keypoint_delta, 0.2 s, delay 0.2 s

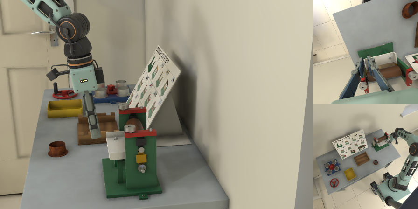R -171 475 1145, 14 99 1, -17 2 99, 14. Base. Camera 658, 0 33 94, 100 1 0

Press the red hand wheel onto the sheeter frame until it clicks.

R500500501500500499500500499 B499548499
